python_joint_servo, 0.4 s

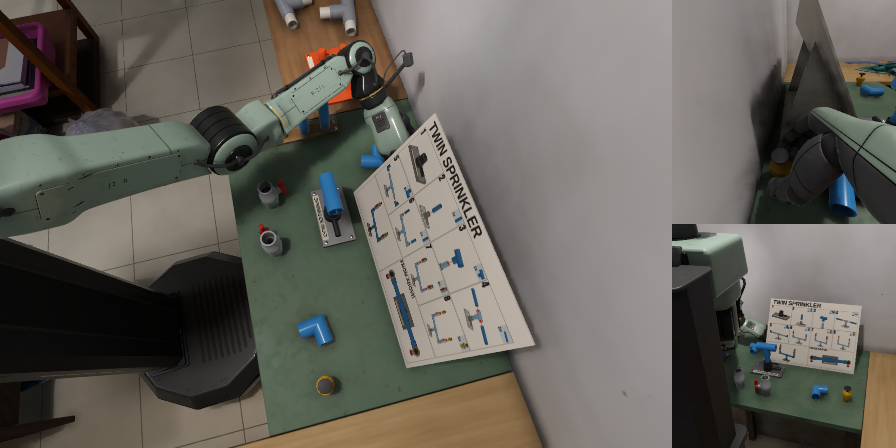R joints -27 49 39 -50 -92 144, 796 143 39, 57 -15 -81, -26 -97 0, 44, tips 19 24 149, 30 88 150, 8 88 150, -14 49 79. Torso joints 582. Base. Camera 487 -269 821, 8 34 -94, 96 -28 -2
arm.servo_j([-0.464, 0.860, 0.683, -0.870, -1.599, 2.515])
arm.gripper.move(0.044)
arm.move_thumb(0.019, 0.024, 0.149)
arm.move_index(0.030, 0.088, 0.150)
arm.move_middle(0.008, 0.088, 0.150)
arm.move_ring(-0.014, 0.049, 0.079)
torso.move(0.582)
base.move(0.000, 0.000, 0.000)

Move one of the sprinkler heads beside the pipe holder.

arm.servo_j([-0.463, 0.861, 0.680, -0.869, -1.597, 2.514])
arm.gripper.move(0.042)
arm.move_thumb(0.019, 0.026, 0.149)
arm.move_index(0.030, 0.085, 0.150)
arm.move_middle(0.008, 0.086, 0.150)
arm.move_ring(-0.013, 0.049, 0.080)
